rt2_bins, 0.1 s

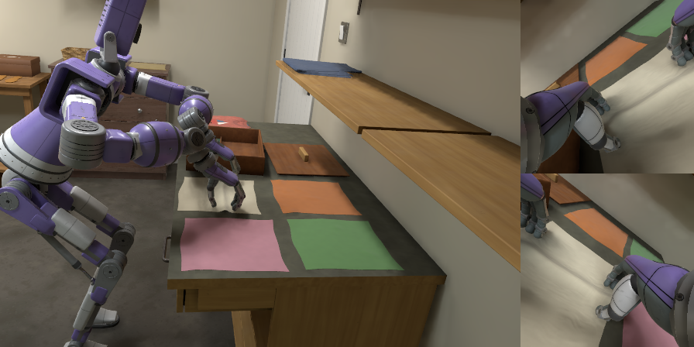R 500 -308 18, 1 0 -100, 100 2 1, 43, tips 16 19 124, 21 75 125, 4 78 125, -12 77 122. L 499 -120 18, 2 0 -100, -100 -3 -2, 56, tips 15 -9 124, 21 -81 125, 4 -81 125, -12 -81 122. Base. Camera 436 -1433 585, 13 92 -38, 99 -11 9

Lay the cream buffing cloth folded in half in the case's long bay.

0 127 128 129 128 128 128 142 128 123 129 128 131 129 128 130 128 128 130 128 126 128 129 128 128 128 89 128 128 128 128 128 128 128 128 128 128 128 128 128 128 128
